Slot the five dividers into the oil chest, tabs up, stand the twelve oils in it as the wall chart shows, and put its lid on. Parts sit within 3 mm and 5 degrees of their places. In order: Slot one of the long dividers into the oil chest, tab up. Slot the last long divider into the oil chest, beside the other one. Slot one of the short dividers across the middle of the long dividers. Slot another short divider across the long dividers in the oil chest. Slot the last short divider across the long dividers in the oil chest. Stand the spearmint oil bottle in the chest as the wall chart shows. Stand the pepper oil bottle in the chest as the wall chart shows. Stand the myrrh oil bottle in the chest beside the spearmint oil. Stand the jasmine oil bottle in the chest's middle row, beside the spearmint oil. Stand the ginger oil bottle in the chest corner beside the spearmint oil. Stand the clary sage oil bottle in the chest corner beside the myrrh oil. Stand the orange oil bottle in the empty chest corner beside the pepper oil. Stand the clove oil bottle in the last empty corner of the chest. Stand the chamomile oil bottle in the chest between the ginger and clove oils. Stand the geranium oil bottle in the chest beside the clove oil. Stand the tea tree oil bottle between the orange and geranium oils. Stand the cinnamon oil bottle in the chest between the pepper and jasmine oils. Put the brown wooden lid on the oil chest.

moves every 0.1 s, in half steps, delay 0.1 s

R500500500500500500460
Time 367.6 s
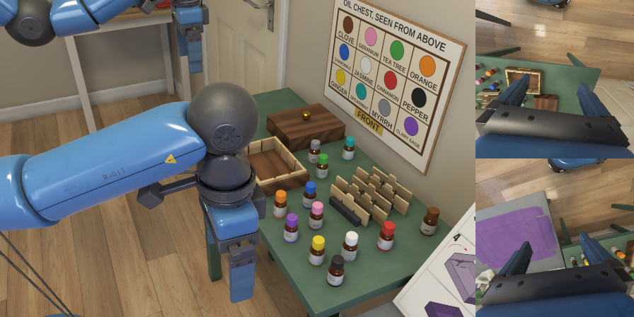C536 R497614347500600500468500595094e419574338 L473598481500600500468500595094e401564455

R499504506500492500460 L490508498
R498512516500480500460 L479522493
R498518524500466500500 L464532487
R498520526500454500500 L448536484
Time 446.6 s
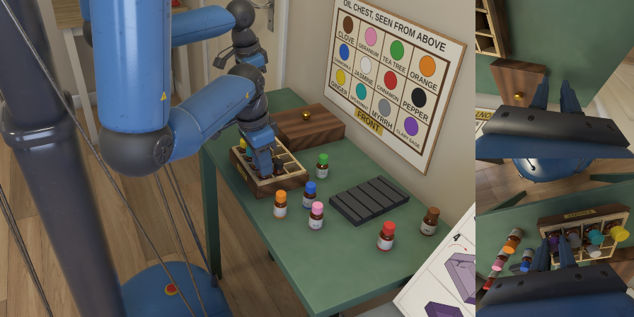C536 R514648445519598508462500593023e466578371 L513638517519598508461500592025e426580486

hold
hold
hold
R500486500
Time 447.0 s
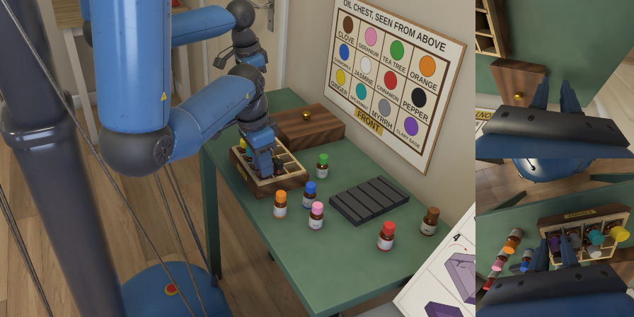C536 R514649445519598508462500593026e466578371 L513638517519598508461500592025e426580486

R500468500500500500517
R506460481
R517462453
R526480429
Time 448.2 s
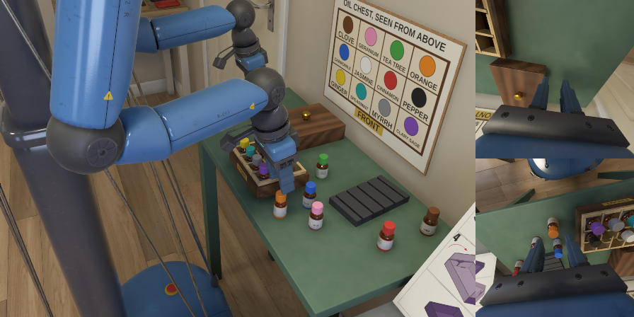C536 R523641424519598508462500593043e450575368 L513638517519598508461500592025e426580486

R499524497
R499532497
R500536500
R500530500
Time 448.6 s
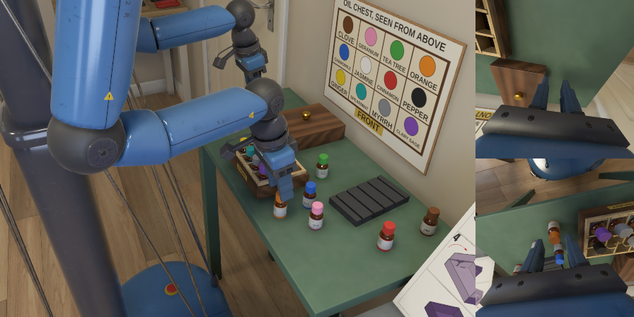C536 R522647423519598508462500593043e451575368 L513638516519598508461500592025e426580486

R500520500501500498460
R500510500500500500460
R500502500500500500460
hold
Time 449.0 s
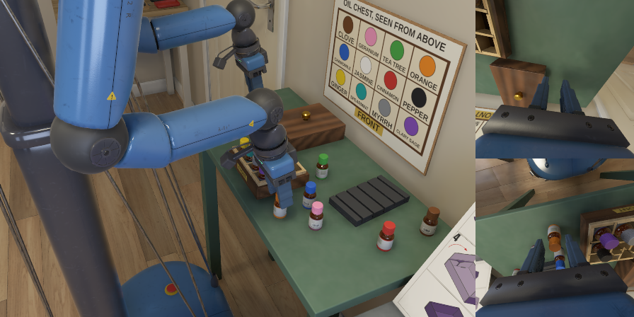C536 R522651423519598508462500593037e451575369 L513638516519598508461500592025e426580486

R500498500500500500463
hold
R499496502
R500484500
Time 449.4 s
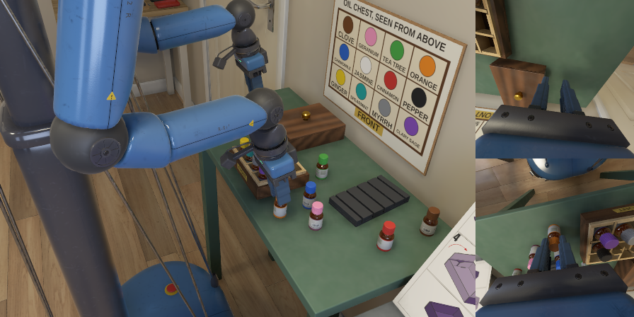C536 R522651423519598508462500593021e451575369 L513638517519598508461500592025e426580486

R500468500
R499438502
R502412507
R508412528
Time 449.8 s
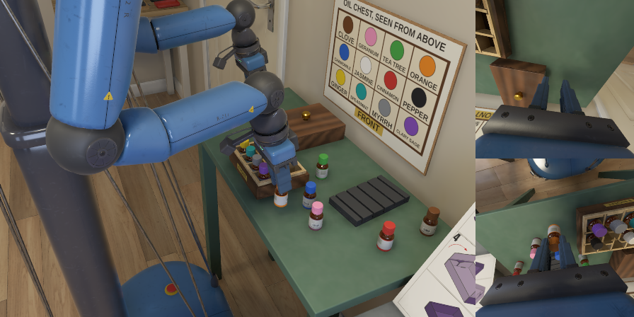C536 R523640424520598508462500593021e450575368 L513638516519598508461500592025e426580486

R519426554
R530456585
R536488606
R534514601
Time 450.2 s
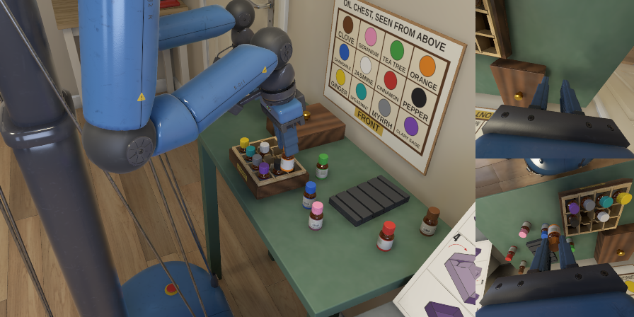C536 R527627438520598507463501593021e460578373 L513638516519598508461500592025e426580486

R526528577
R514534542
R502530513
R498518499
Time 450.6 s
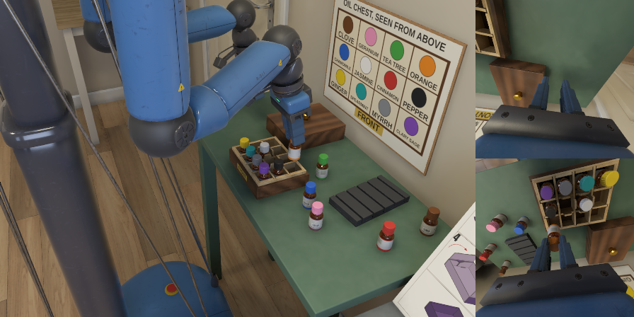C536 R532634452519598507463501593021e472581385 L513638517519598508461500592025e426580486

hold
hold
hold
hold
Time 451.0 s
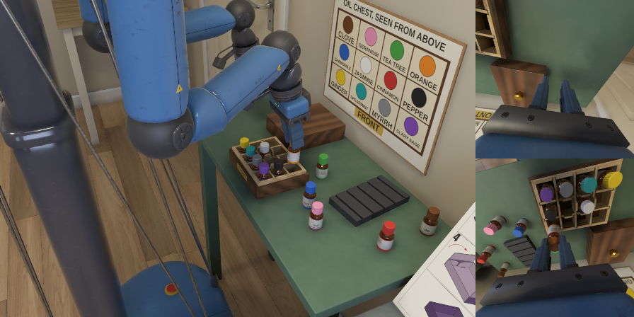C536 R532635452519598508462500593021e472581384 L513638516519598508461500592025e426580486

hold
R500506500
R500518500
R500532500
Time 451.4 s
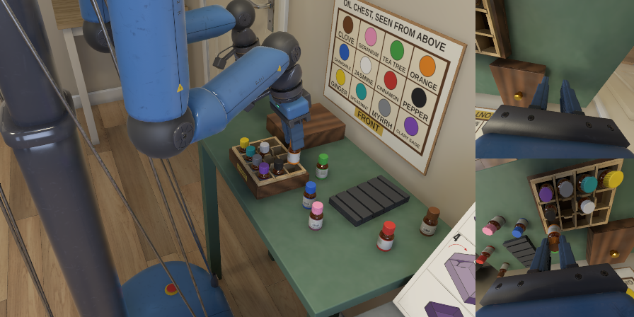C536 R532636452519598508462500593021e472581384 L513638517519598508461500592025e426580486

R498542499
R498542499
R500538500
R500526500
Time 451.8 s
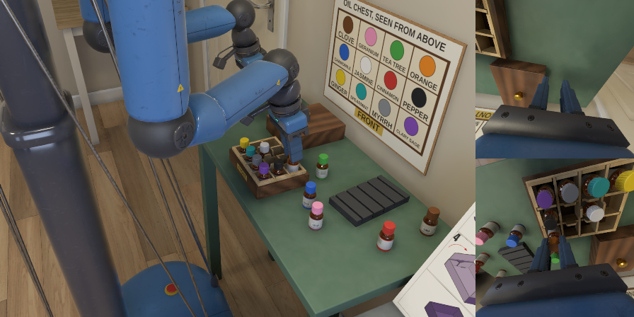C536 R532645452519598507463500593021e472581384 L513638517519598508461500592025e426580486

R500516500500500500510
R500506500500500500505
hold
hold
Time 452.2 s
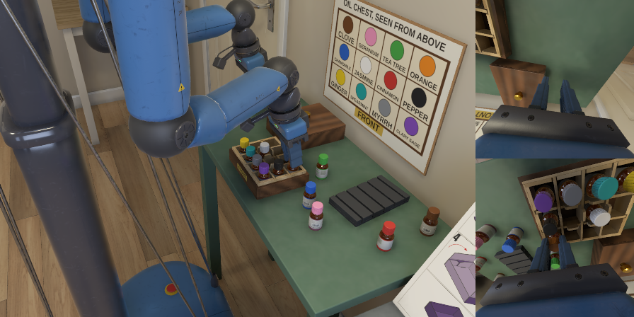C536 R532648452519598507463500593021e472581385 L513638516519598508461500592025e426580486

hold
hold
R498498499
R498482499
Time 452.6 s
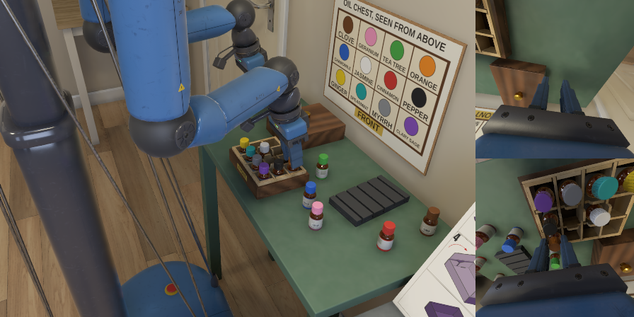C536 R532648452519598507463500593026e472581385 L513638517519598508461500592025e426580486

R503466497500500500517
R526460485
R552464468
R578480451
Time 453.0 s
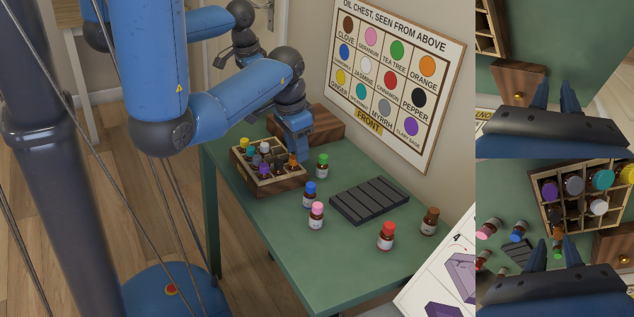C536 R536641450519598508462500593041e472581385 L513638517519598508461500592025e426580486

R597496438500500500500
R607502433
R607502431
R607502433
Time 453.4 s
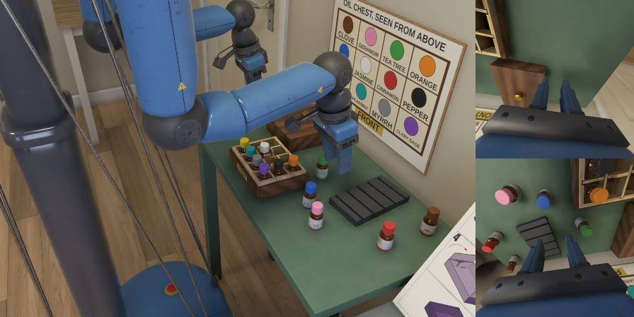C536 R557640436519598508462499593043e476581390 L513638517519598508461500592025e426580486

R607502433
R607502433
R607502433
R599502437
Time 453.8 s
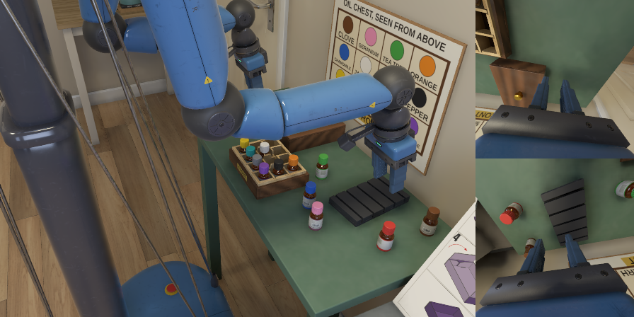C536 R581641421519598508462499593043e491579394 L513638517519598508461500592025e426580486

R586500445
R562500461
R536500478
R516498490
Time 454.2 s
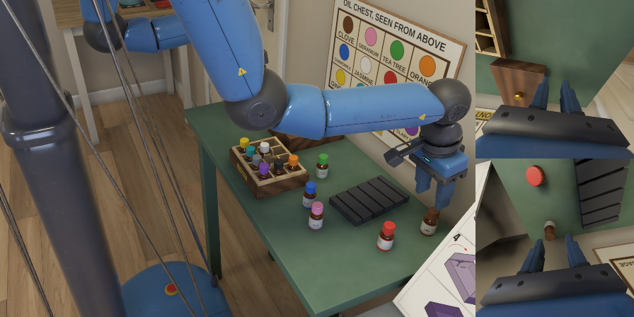C536 R597641410519598508462500593043e507575394 L513638516519598508461500592025e426580486

hold
hold
hold
R501512498
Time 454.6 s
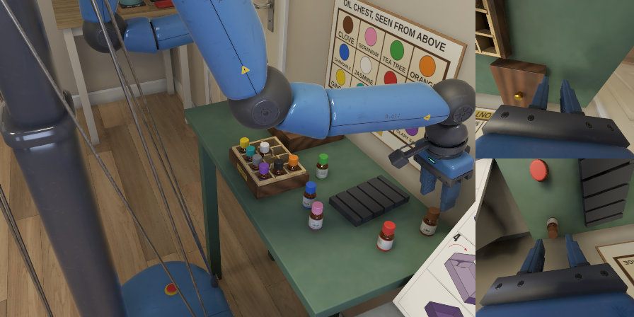C536 R598641410519598508462500593043e508574394 L513638517519598508461500592025e426580486

R501526496
R501534496
R501536498
R500528500
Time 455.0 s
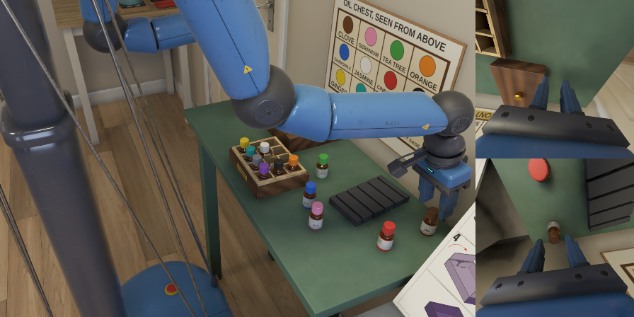C536 R599647409519598508462500593043e509574394 L513638516519598508461500592025e426580486

R500518500500500500460
R500508500500500500460
R498502499500500500460
hold
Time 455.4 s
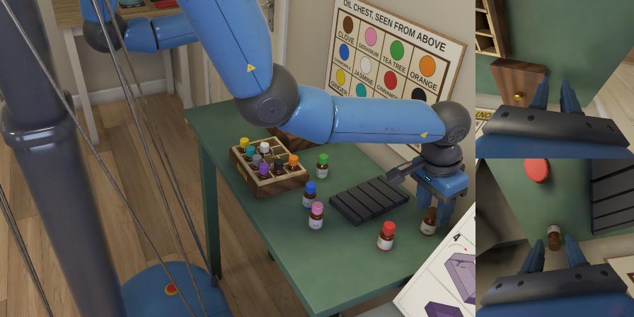C536 R599651409519598508462500593043e511574394 L513638517519598508461500592025e426580486

R500500500500500500463
hold
R500496500
R500484500
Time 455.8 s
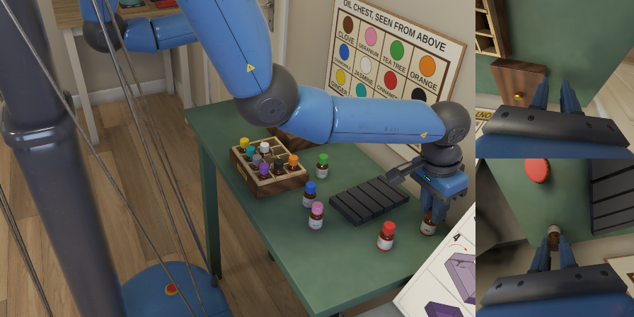C536 R599651409519598508462500593021e511574394 L513638516519598508461500592025e426580486

R499464502
R497432503
R492406506
R471410525500500500500
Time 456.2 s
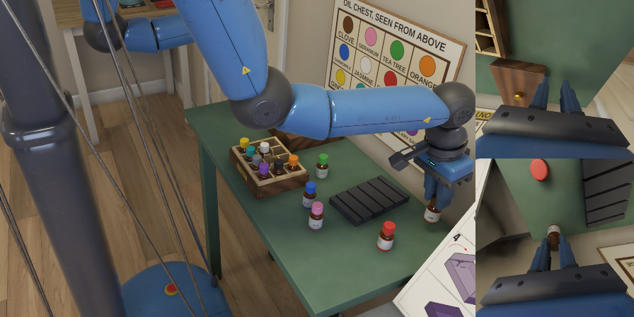C536 R598639410519598508463500593021e508574394 L513638516519598508461500592025e426580486

R448430547
R425462565
R410488579
R404500585
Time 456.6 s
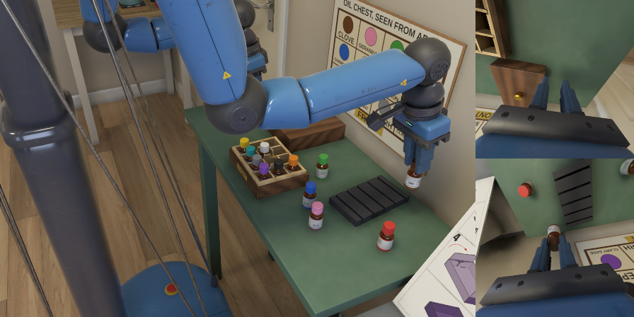C536 R585627421520598507463500593021e499577395 L513638516519598508461500592025e426580486

R404502585
R404502585
R404502585
R404502587
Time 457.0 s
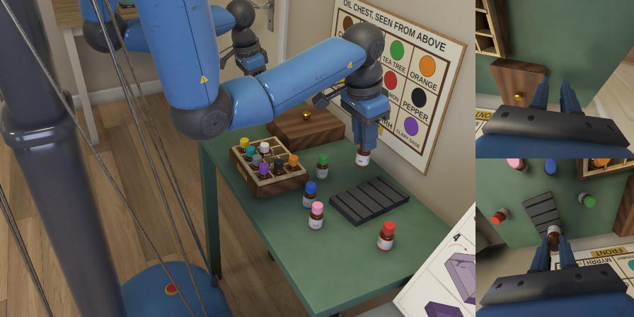C536 R562627442520598507463501593021e484580395 L513638516519598508461500592025e426580486

R404500587
R402500587
R402502585
R404502585
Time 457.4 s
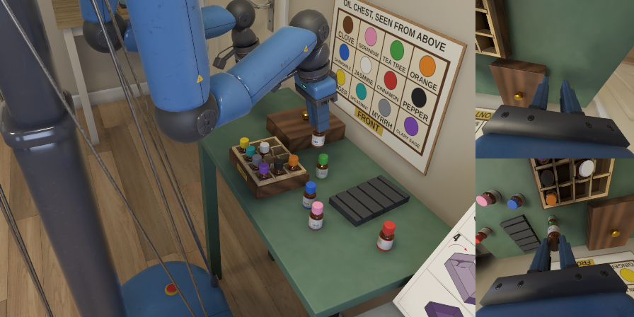C536 R543627459520598507463501593021e480580394 L513638516519598508461500592025e426580486

R407504584
R418516575
R433530559
R460536534
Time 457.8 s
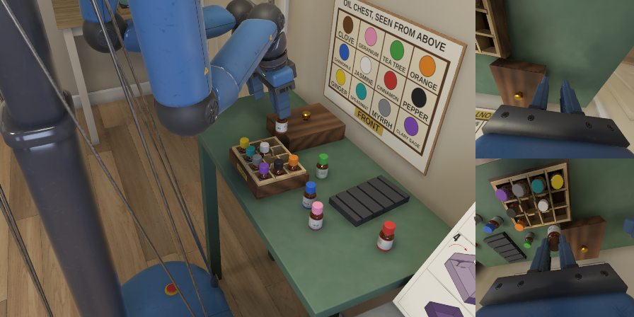C536 R524629476520598507463501593021e480580398 L513638517519598508461500592025e426580486

R486532512
R497520501
hold
hold
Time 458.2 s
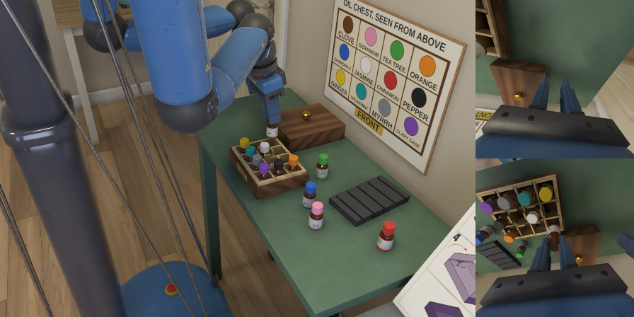C536 R521635478519598508463500593021e480580400 L513638516519598508461500592025e426580486

hold
R500508500
R500518500
R498532499
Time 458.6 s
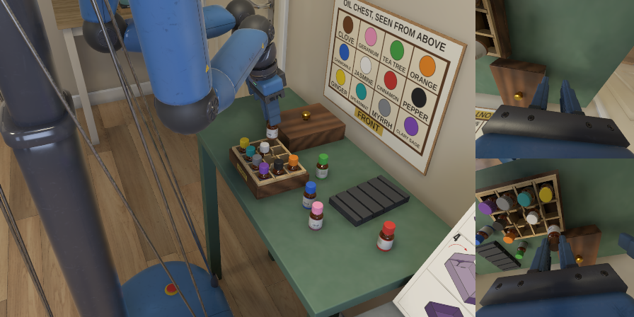C536 R521636478519598508462500593021e480580400 L513638517519598508461500592025e426580486

R500542500
R501544498
R500538500
R498526499
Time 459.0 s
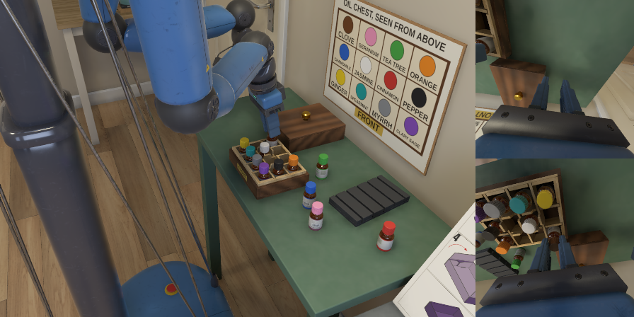C536 R521647478519598508463500593021e480580400 L513638516519598508461500592025e426580486

R498514499500500500510
R500506500500500500505
hold
hold
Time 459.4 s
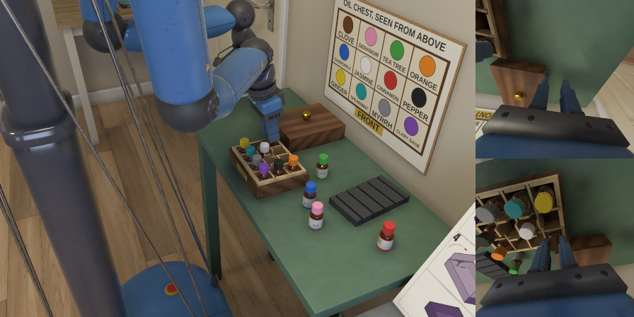C536 R521648478519598508463500593021e480580400 L513638516519598508461500592025e426580486

hold
hold
R500496500
R498480499
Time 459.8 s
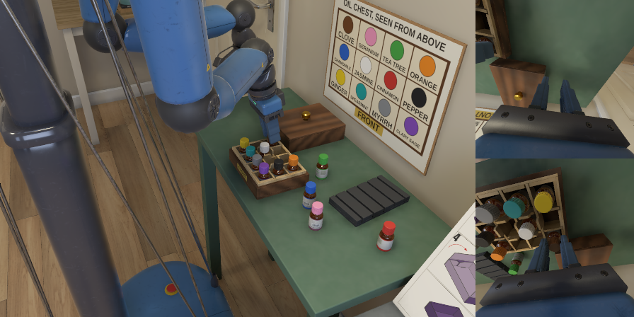C536 R521648479519598508463500593026e480580400 L513638517519598508461500592025e426580486

R500464494500500500517
R511460472
R521466446
R533482414
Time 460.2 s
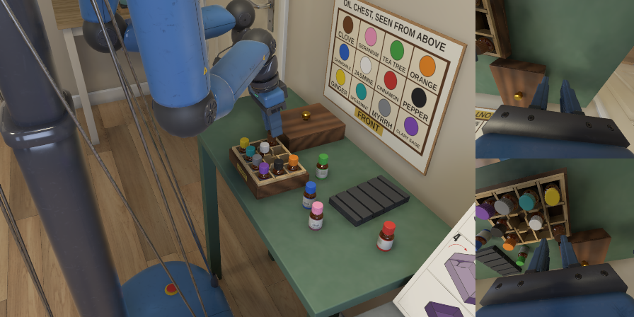C536 R523641474519598508462500593031e479580398 L513638517519598508461500592025e426580486

R543498390
R546504380
R546506380
R543506390
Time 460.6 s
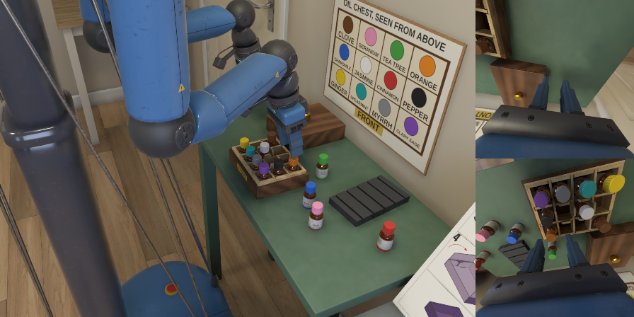C536 R532640450519598508462499593043e472581385 L513638516519598508461500592025e426580486

R537504402
R528504431
R517504459
R508502480
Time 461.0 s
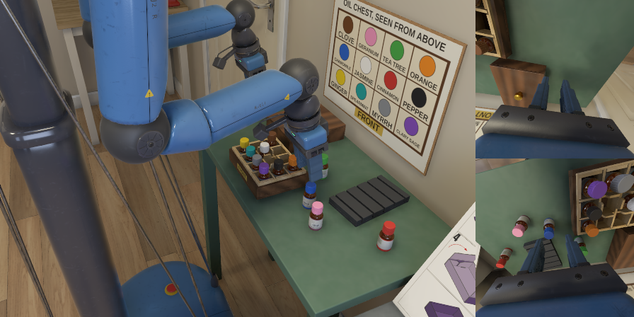C536 R539641432519598508462499593043e464580380 L513638516519598508461500592025e426580486

hold
hold
hold
R500512500
R501524498
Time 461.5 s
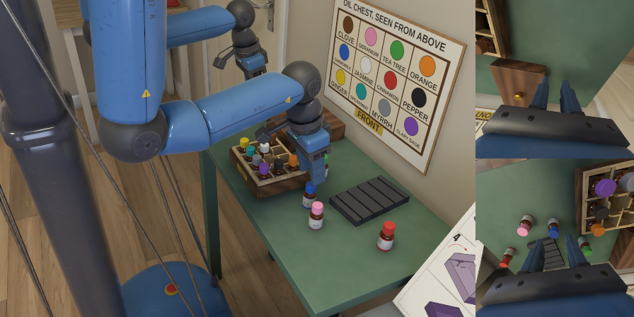C536 R539641430519598508463500593043e463579380 L513638516519598508461500592025e426580486

R501532498
R500536500
R500528500
R500518500500500500460
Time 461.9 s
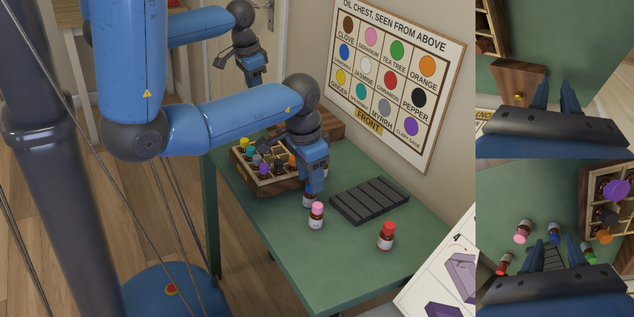C536 R539648430519598508463500593043e463580381 L513638516519598508461500592025e426580486

R500508500500500500460
R500502500500500500460
hold
R500500500500500500469
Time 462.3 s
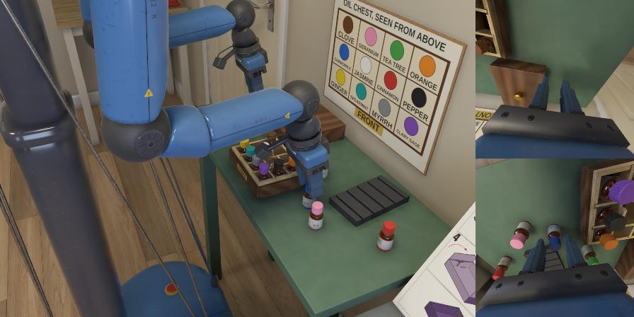C536 R540651430519598508463500593031e464580381 L513638517519598508461500592025e426580486

hold
R500498500
R500486500
R500470500
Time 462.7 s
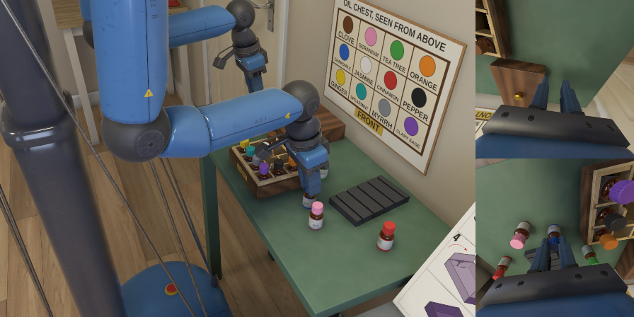C536 R540651430519598508463500593021e464580381 L513638516519598508461500592025e426580486

R500442500
R497418503
R486412519
R475422540
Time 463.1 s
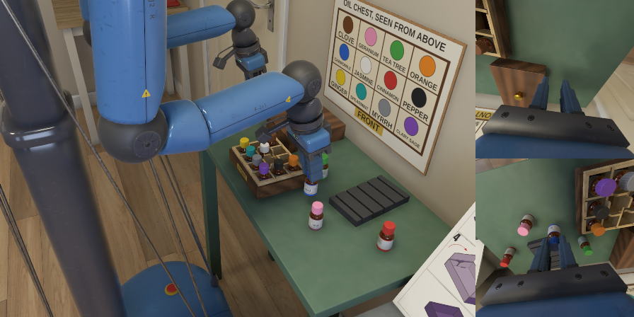C536 R539639431519598508463500593021e463579380 L513638516519598508461500592025e426580486

R460450567
R447480588
R440494599
R437500602
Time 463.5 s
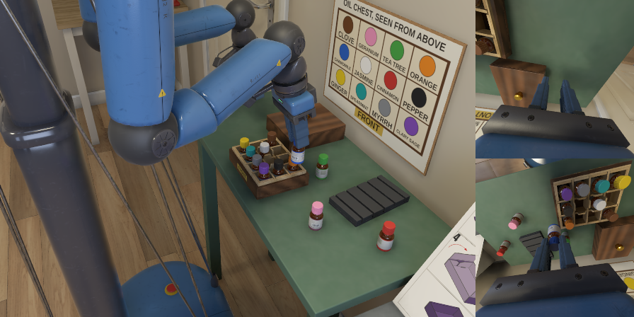C536 R529627447520598507463501593021e470580381 L513638516519598508461500592025e426580486

R436502604
R440504599
R449518583
R461532563
